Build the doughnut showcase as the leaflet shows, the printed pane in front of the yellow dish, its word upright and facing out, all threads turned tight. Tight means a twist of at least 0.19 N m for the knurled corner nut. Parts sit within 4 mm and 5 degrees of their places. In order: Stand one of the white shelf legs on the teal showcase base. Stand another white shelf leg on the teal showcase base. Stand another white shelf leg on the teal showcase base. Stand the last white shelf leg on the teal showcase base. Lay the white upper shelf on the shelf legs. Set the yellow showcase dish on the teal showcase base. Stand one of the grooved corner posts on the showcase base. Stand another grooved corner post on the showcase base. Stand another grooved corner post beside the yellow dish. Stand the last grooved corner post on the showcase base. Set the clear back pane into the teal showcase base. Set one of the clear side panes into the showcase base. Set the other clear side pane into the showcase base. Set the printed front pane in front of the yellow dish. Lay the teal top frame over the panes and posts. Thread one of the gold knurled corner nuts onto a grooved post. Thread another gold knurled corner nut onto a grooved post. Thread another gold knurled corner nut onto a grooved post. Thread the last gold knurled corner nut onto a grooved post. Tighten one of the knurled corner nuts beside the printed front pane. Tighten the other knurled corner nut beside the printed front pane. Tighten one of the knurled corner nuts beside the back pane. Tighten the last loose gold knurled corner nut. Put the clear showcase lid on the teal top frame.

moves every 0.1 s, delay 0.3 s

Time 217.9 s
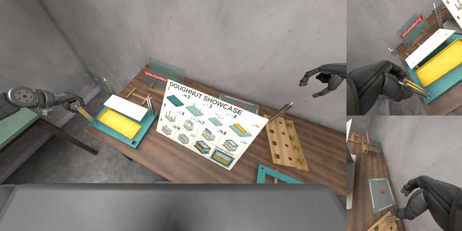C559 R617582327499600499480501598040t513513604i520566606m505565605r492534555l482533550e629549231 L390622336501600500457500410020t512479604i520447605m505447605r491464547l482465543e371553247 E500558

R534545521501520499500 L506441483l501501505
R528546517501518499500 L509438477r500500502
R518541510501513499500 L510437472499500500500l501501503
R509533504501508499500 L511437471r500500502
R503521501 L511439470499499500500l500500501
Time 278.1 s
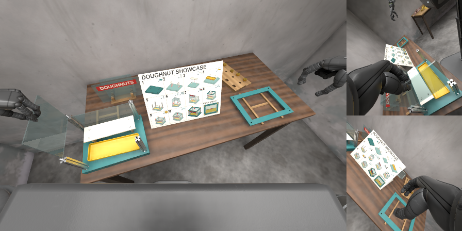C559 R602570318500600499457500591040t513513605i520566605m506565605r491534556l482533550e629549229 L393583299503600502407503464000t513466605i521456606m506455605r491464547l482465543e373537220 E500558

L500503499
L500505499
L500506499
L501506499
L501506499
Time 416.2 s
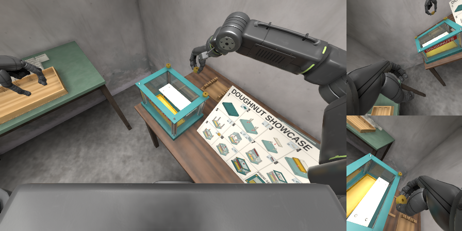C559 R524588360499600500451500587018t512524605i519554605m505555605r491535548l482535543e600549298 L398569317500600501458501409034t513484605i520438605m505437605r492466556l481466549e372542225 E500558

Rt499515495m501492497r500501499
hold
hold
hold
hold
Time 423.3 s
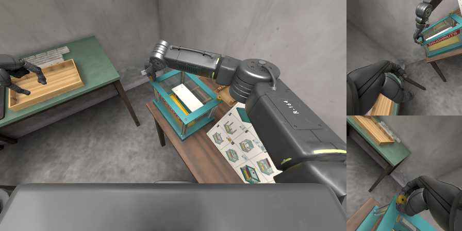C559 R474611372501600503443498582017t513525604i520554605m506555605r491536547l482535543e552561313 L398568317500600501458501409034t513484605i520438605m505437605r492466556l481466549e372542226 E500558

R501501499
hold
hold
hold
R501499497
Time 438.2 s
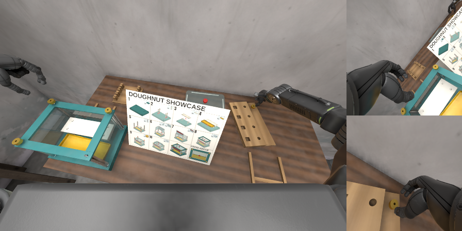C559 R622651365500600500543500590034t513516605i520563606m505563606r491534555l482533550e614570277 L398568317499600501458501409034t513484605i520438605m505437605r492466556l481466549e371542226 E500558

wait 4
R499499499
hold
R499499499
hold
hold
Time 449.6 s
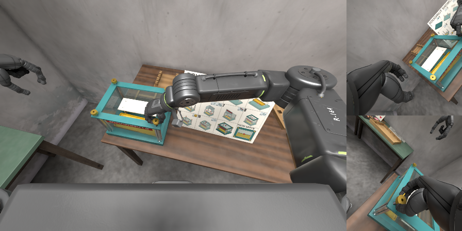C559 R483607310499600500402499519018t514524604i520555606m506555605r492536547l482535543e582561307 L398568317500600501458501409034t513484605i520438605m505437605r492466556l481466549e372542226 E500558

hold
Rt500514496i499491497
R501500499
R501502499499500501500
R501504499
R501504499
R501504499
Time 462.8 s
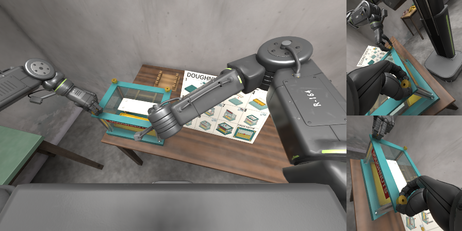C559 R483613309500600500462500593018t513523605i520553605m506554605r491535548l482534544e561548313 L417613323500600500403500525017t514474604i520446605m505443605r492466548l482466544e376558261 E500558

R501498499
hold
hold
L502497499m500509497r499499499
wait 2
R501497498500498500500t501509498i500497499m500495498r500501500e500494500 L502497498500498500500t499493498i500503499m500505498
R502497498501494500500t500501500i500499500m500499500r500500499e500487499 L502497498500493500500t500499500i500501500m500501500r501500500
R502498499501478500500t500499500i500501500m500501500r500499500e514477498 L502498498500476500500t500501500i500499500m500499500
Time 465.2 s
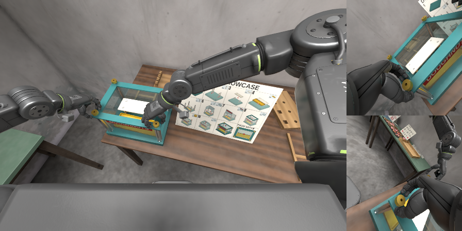C559 R483612310501600500404501472035t513516605i520563605m506563605r492533555l482533548e571538311 L417612323500600499470499405034t513484605i520437605m505437606r492466553l482467549e371549240 E500558

R501499499500477501500l500500501
hold
hold
hold
L501499499500500500500
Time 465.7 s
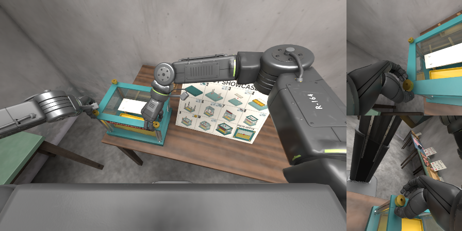C559 R483613309500600500441500419035t513516605i520563605m506563605r492533555l482533550e564552313 L417613323500600500537500407034t513484605i520437605m505437606r492466556l482467550e372554249 E500558

hold
R501500499
R501501499
hold
R501501499
hold
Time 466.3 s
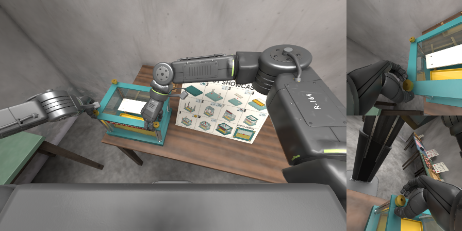C559 R483613309500600500443500418035t513516605i520563605m506563605r492533555l482533550e564552313 L417613323500600500539500408034t513484605i520437605m505437606r492466556l482467550e372554250 E500558

hold
hold
R501499498500502500500t500504500i500497500m500497500 L501501499500502500500t500496500i500503500m500504500
R502499498500504500500t500506500i500495500m500496500 L501502499500504500500t500495500i500504500m500506500
R502499498500505500500m500496500 L501502499500505500500t500495500i500504500
R502500499500505500500t500505500i500495500m500496500 L502501499500505500500t500495500i500504500m500506500
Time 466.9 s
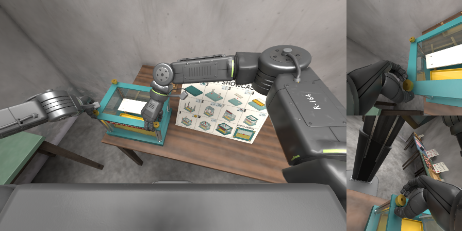C559 R483614310500600500443500418035t513516605i520563605m506563605r492533555l482533550e564552313 L417613323500600500539500408034t513484605i520437605m505437606r492466556l482467550e372554250 E500558

R501500499500504500500t500505500i500495500m500496500 L501500499500505500500t500496500i500504500m500506500
R501500499500508500500t500505500i500495500m500496500 L501499499500508500500t500496500i500504500m500506500
R501500499500526500500t500499500i500499500m500496500 L501499499500523500500t500501500i500504500m500501499
R501500499500546500500m500495500e525478495 L501499498500540500500i500504500e498492488
R501499499500554500500t501505499i499497500m499500500 L501499498500547500500t500495499i499501500m500504499
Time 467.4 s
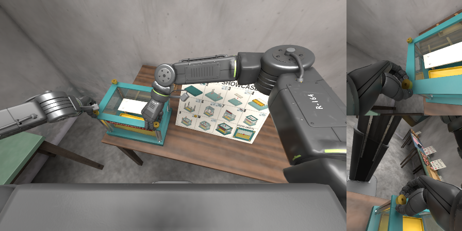C559 R483614309500600500438500422021t513523605i520556606m506557605r492533555l482533550e565552313 L417614323500600500533500405021t513478605i520444605m505445606r492466556l482467550e372554249 E500558

R501498498500552501500t501513497i499494499m499499499r500501499l500500499e509451495 L501498498501546500500t500488497i499502499m500507498r500500498l500500499
R501498499500548502500t502519495i499492498m499496498r500500497l501500498e491436494 L500498499501541499500t501482495i499504498m500510497l500500498
R501498498500542502500t502518495i499491497m500493497e481437493 L500498500501537499500t500483495i499506498r500500497l501500498
R501498497499537501500m500493497l501500498e491467495 L500498500501533499500m499510496l501500498
R501498496499534501500r500500498l500500498 L501498500501531499500r500500498l501500498
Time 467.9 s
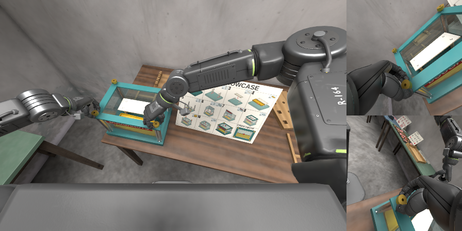C559 R483614310502600501404502471019t512523605i520555606m505556605r492534555l482533550e571543311 L417614323499600499481499402019t514477605i520446605m505446606r492466555l482467549e371550242 E500558

R501498498499534501500t504516495r500500498l500500498 L502498500501530500500r500500498
R502498500500539501500r500500498l500500498 L503498500500534500500t499486496i500504499r499500498l500500498
R501498500501551501500 L502498499500543500500t498485496i500505499r499500498l500500498
R500498500501562500500i498491497r500500498l500501498e486537508 L500498499500553500500t498486496i500504499r500500498
R499498500501570501500e461520509 L500498499501561499500t498485496i499505499r500499498l500499498
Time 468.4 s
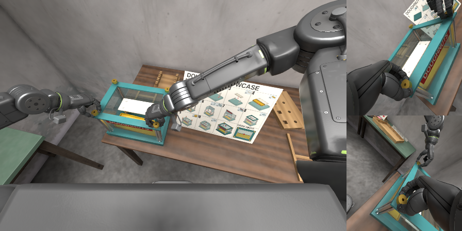C559 R483614309501600499402501522018t511525605i521554606m505555605r492533551l482533546e571532310 L418614323500600500439500421017t514476604i519446605m504446606r492466552l483467547e371549241 E500558

R499498500502565501500e450499508 L501498499501564499500r500499498e510519542
R500498500502544501500r500501498l500501499 L502498499500565499500t498485495
R501497499502523500500 L502498499500557500500r500499499l500499499
L503498499499538500500
L503498498500520501500
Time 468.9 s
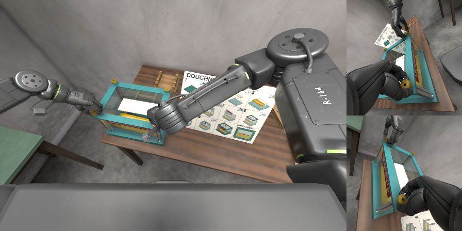C559 R483614309500600499451501587018t512525605i521555605m505555605r492533549l482534544e565544313 L417614323500600500401500485017t514476605i520447605m504446606r492466549l482466544e373555251 E500558

Rt504514496m500494498r500501499l500501499 L502498498500507501500
Rt504512497i498492498m500495499 Lt497485495r500499499
Rt504511497 Lt496489497i500502499m501508497
Rr499501500
hold
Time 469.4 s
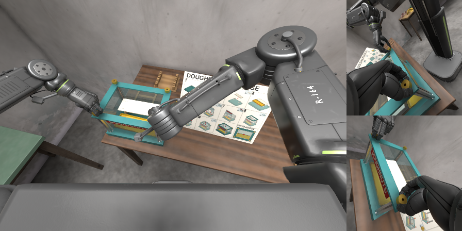C559 R483614309500600500463500593018t512525605i521555605m505555605r492535547l482535543e559543313 L417614323500600500404500528017t514477604i520447605m504446606r492465548l482465543e376559262 E500558

hold
hold
R501498498
hold
hold
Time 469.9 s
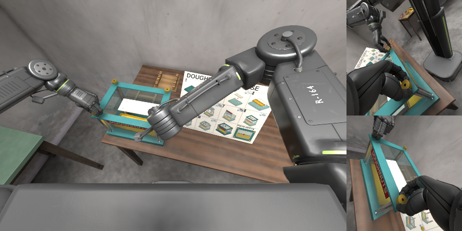C559 R483614309500600500463500593018t512524605i521555606m505555605r491536547l482536543e559543313 L417614323500600500404500528018t512477605i520447605m506446606r492464547l482465543e376559262 E500558

hold
R501498499500498500500t502507499i499495499m500497499e498493499 L501498499500498500500t499493498i500501500m500505498
R502498499500494500500t500501500i500499500m500499500e501487499 L501498499500494500500t500499500i500501500m500501500e498495497
R502498499500478500500t500499500i500501500m500501500 L501498499500477500500t500501500i500499500m500499500
R501498499500460500500t500499500i500502500m500502500e528481495 L501498498500458500500t500501500i500498500m500499500
R502498499500446500500t500499500i500502500m500503500 L501499498500443501500t500502500i500497500m500498500
R502498498500439500500t500498500i500503500m500503500e525470490 L501499498500437500500t500502500i500497500m500498500
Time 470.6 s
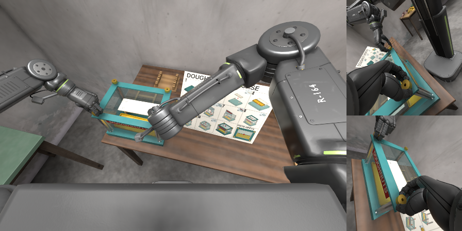C559 R483613309500600500459500591020t512523605i521555606m505555606r491536547l482536543e559542313 L418614323500600500403500524020t512478605i520447605m506445607r492464547l482465543e376559262 E500558

R502499498500437501500t500493499i500507499m500507499r500500501l500499502e507456489 L501499498501435500500t500507500i500493500m500491499r500500501l500500501
R500499498500437501500i499506499m500505499r501497503e469431483 L500499499501434499500t500505500m500493499r500503503l500501503
R499498500500439502500r500499505l501498504 L501499498501435499500t501503500r500502505l501502504
R499496503501440503500t500499500i499501500m501501500r500499503l501497503e416430471 L501498498501437499500m499499499r500501503l500501504
R501495504500441502500r500500502l501499504e432462479 L502498498502437500500r500500502
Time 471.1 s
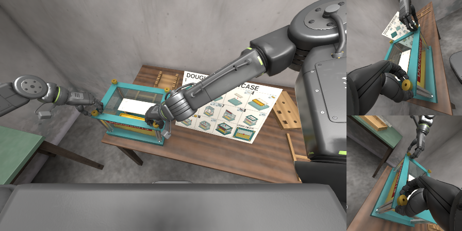C559 R483614309502600500407502538030t513518605i521561606m505561605r491535548l481535544e567531311 L417614324498600499415498447031t512483605i520441605m506439606r492464548l482465543e371553248 E500558

R504497501500439500500r500500502l500500503e459496494 L502497500502436500500t500499500m500501500r500500502l500500503
R507500499499438497500e480518507 L503497502503434501500
R507501500500439497500r500500502e491530514 L503497503503436501500r500500502
R506501501500455498500r500500502l500500501e496527513 L502497502503452501500r500500502
R503501501501475498500e498517508
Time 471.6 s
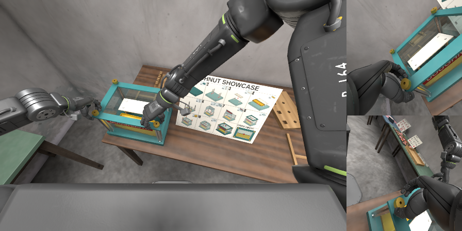C559 R482613309498600501411498454035t513515605i520563605m506563605r492534553l482533549e544510303 L418614323500600497488497401035t513484605i520438605m505437605r492466553l482467549e372550242 E500558

L500498498501489501500
Rr500500501
L501499498
hold
hold
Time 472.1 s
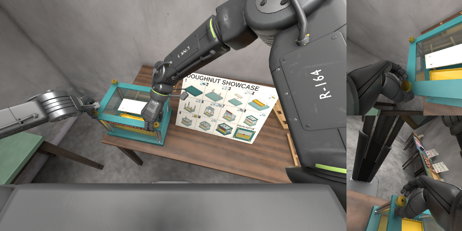C559 R483613309500600500443500418035t513516605i520563605m506563605r492534555l482533550e542518306 L417614323500600500538500408034t513484605i520438605m506437606r492466555l482467550e372554249 E500558

hold
R501500499 L500501499
R501500499 L500501499
hold
hold
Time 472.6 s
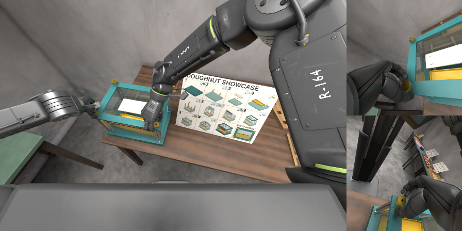C559 R483613309500600500443500418035t513516605i520563605m506563605r492534556l482533550e542518306 L417614324500600500539500408034t513484605i520438605m506437606r492466555l482467550e372555250 E500558

hold
R500500499500501500500t500505500i500496500m500496500 L500499499500501500500t500494500i500504501m500505500
R500500500500503500500i500495500 L499499499500503500500m500506500
R500500500500504500500t500505500i500495500m500496500e506505503 L499498499500504500500t500494500i500505500m500506500
R501500499500505500500t500504500i500495500m500496500e509505503 L500499499501505500500t500494500i500507500m500506500
R501499499500505501500t500504500i500495500m500496500e510506504 L501499499501505500500t500500499i500507500m500506500
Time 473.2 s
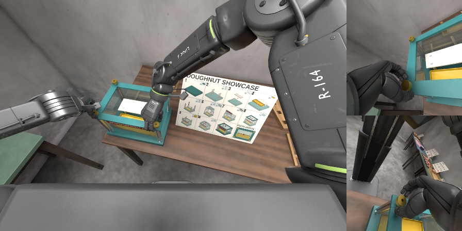C559 R483614309500600500442500418033t513517605i520562605m506562605r492534556l482533550e542518307 L417614324500600500539500408032t513483605i520438605m506438606r492466555l482467550e372555250 E500558

R502499499500508501500t500504500i500495500m500496500e512504503 L501499499500508500500i500506500m500501500
R501499499500526500500t500499500i500499500m500496500e522500502 L501499498500523500500t500496499i499502499m500502499
R501499498500547500500m500496501 L501500498499541500500t500488498i499503499m500503498
R501499498500563500500m500495500 L501499498500556500500t500482496i499505498m499506498r500500498l500500498
R501499498500570501500m500497500 L501499498500562500500t500481495i499508498m499507497l501500498
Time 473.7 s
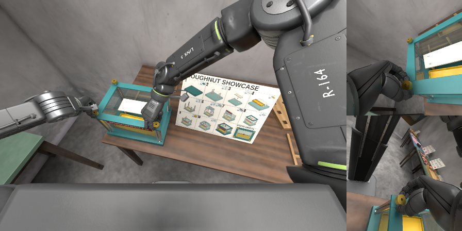C559 R483614310500600500435500424021t512522605i520555606m506555605r492534556l482533550e545519308 L417614324500600500530500405021t513480605i521447606m506446606r492466555l482467550e372554248 E500558

R501499499500571501500t501509498i500496499m500498498r500500499 L500498500501562499500t500483495m499508497r500500497
R502499500500571501500t501515497i499494499m499497498r500500498l501500498 L499498501502561499500i499508497l501500498
R502500500500572500500t502518495i499492498m499495497e499502501 L499498502502562498500t500484495r500500498
R502500500500572500500r500500497e505525512 L500498501501563498500
R503500499500573499500i499491498m500494498l500500498e508549521 L501498501501564498500r500500498l500500498
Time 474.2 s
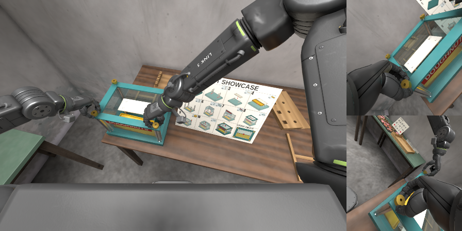C559 R482613310500600500400500501019t512522604i520554605m506552605r492534555l482533550e552513306 L417614323498600498455497411018t514476605i520447606m505446605r492466552l483467548e371549242 E500558

R505500499500570498500t505516496i499493498r500500498e498556521 L502498501500565498500
R505500498500552498500r500500498l500500498 L502498500500565498500
R503500497500530498500r500500498l501500498 L502498500500563499500t499484495r499499498l500499498e514516547
L502498499500547499500
Ri498491497r500500498l500501498
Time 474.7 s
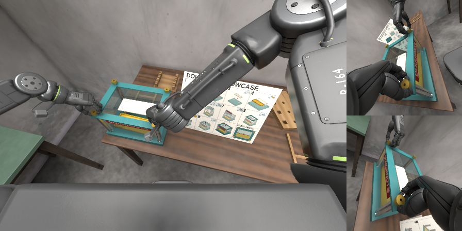C559 R482613310499600500447500585016t510523604i520553606m505551605r492534552l482533547e554523310 L416614324499600500403499477018t514476605i521447605m505446605r492466550l483467545e372554250 E500558

hold
Lr500499499l500499499
Rt505515496r500501499l500501499
L502498499500501500500
hold
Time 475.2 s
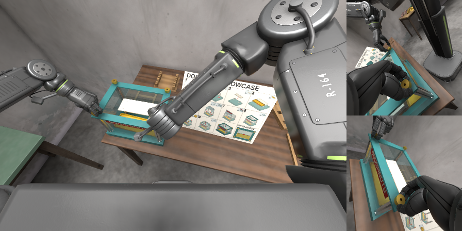C559 R483613310500600500463500593016t511524604i520554606m505551605r492534549l482534544e552529311 L417614323500600500404500527018t513476605i521447605m505445605r491466548l482466543e376558262 E500558

hold
R500500498500498500500t502509498i499495499m500497499 L503497499500499500500t499491498i499504499m500505499
R500500498500494500500t500501500i500499500m500499500e508504502 L503496498500494500500t500499500i500501500m500501500
R500500498500478500500t500499500i500501500m500501500e527514503 L503496498500477500500t500501500i500499500m500499500
R501500498500460500500t500499500i500502500m500502500 L503497498500458500500t500501500i500498500m500498500
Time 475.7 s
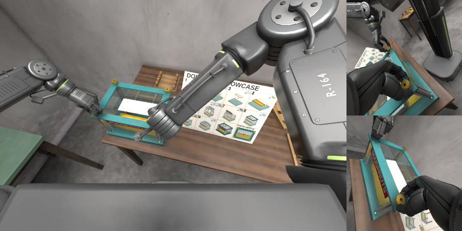C559 R483613310500600500462500593016t512524605i520554606m505551605r492534548l482535543e552529311 L417614323500600500404500528018t513476605i521447605m505446605r492465547l482465543e376558263 E500558

R501500499500446501500t500498500i500502500m500503500 L502498498500443500500t500501500i500497500m500497500
R502499499500439501500t500498500i500503500m500503500e529481492 L502499498500437500500i500497500m500497500
R501499499500437501500t501493500i500507500m500510500r500500502l500500501 L501499498500435500500t500506499i500493500m500493499r500500501l500501501
R500499499500437501500r500500503l501498503 L501499498501435500500t499506499r500501505l500502505
R500498500500438502500t501497499i500504499m500506500 L501499499501435499500t499504499l500501504
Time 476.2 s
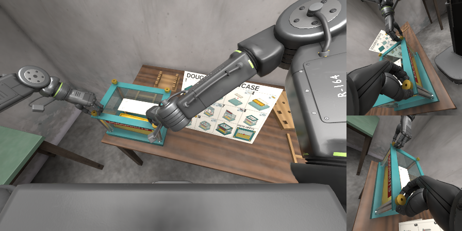C559 R483614309501600500427501568022t511521605i520557606m505554605r492534548l482535543e561531311 L417613323499600500402499482024t513480605i521444605m505443606r492465547l482465543e373555255 E500558

R500497501500440502500l500499502e434449477 L502498499502436499500i499498500r500501503
R501496502500440501500t500501500r500500502l500500501e443473484 L502498499502437499500t500499500r500500502l500500501
R503498500500439499500l500500501e463499496 L502497500502436500500m501500500r500500502l500500501
R506500499500437498500l500500501e481519508 L502497501502435501500
R506501500500439498500r500500502l500500501e491531514 L502497502503436501500r500500502l500500501
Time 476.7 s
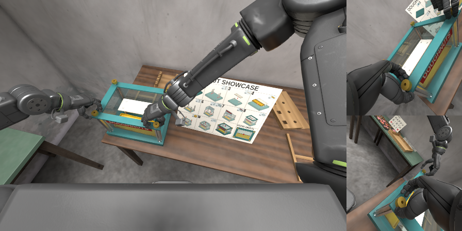C559 R482614309498600501401499487034t513516604i520563605m505562605r492534551l482533546e552513305 L417614323499600498454497411035t513485604i520438605m505437605r492466552l482466547e371549242 E500558

R506501501500455498500l500500501e496528513 L501497501503452501500r500500502l500500501
Rl500500501 L501498500503472501500l500500501
Rr500500502l500500501 Ll501500501
Rl500500501
Rl500500501
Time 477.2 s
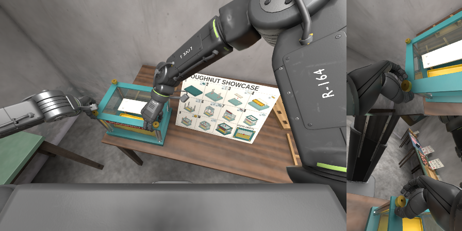C559 R483614309499600500439499421034t512516605i520563605m505562605r492534554l482533548e543518306 L417613323501600499533499406034t513484604i520438605m506437605r492466555l481467548e372553248 E500558

Ll500500501
R501500500t500505500i500496500m500495500l500500501 Lt500495500i500505500m500504500l500501501
R500500500500502500500 L500500500499502500500
R500500499500504500500t500506500m500495500e505504502 L500500500499504500500i500505500m500504500
R501499498500505500500t500505500i500496500m500495500e508503502 L500499499500505500500t500496500i500505500m500504500
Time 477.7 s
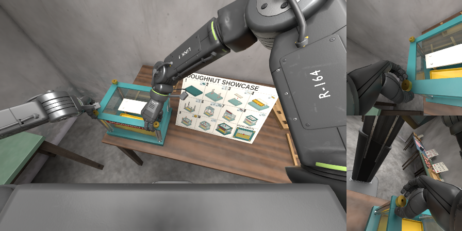C559 R483614309500600500443500418034t512516605i520563605m505562605r492534556l482533549e543520308 L417614323500600500539500408034t513484604i520438605m506437605r492466555l482467549e372554250 E500558

R501499499501505500500t500505499m500495500e509505503 L500499499500505500500t500496500i500505500m500504500
R501499499500504500500t500502500i500497501m500495500 L501499499500505500500i500505500m500504500
R501500499500514500500t500499500i500497501m500501500e515504503 L501499499500513500500t500501500i500501500m500504500
R501500499500534500500i500496500 L501500499500531500500t500497499i500502499m499500500
R501499498500554500500i500493500 L501500498500548500500t500491498i499504499m500502499r500500499l500499499
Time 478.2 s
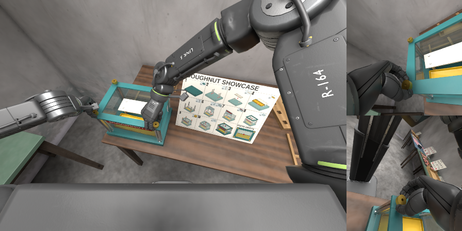C559 R483614310500600500438500421021t512522605i520557605m505556606r492534556l482533550e545520308 L417614324500600500534500406022t513479605i520445606m506443605r492466555l482468550e372554249 E500558

R501498498500567501500t501508498i500497499m500496499 L501499498500558500500t501484496i499507498m500504498r500500497l501500498
R501498499500572501500t502515496i499496498m500493498r500500498l501500498 L500498498501562499500t501485496i499507498m500506498
R502499500500573501500t503520494i499494497m500491497 L499498500501563499500t500487496i499508497m500508497l501500498
R502499500500573500500t503517495r500500497 L499498501502563498500r500500498l501500498
R502499500500573500500i499492498l500500498e494504502 L500497502501564498500i499508498r500500498
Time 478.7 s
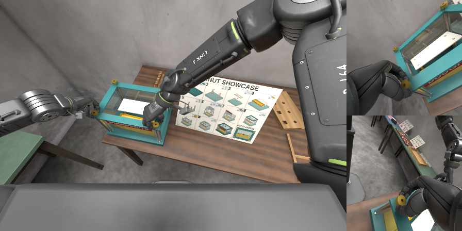C559 R482614309500600500405500469020t511522605i520554606m505555605r492534556l482533550e552517307 L417614323499600497481497402017t514475604i520447605m505444605r492466554l482467549e371550243 E500558

R502499500501573500500r500500498e500528513 L501497501501564498500t499487496i499507498r500500498l500500498
R503500499500573499500t504516496r500500498l500500498e504553522 L502497501501565498500
R504500498500563498500r500500498l500500498e501559522 L503497500500565498500r500500498l500500498
R504500497499541498500e498544514 L503497500500565498500e514518548
Rt505516495r499500498l500501498e498524507 L502497499499556498500
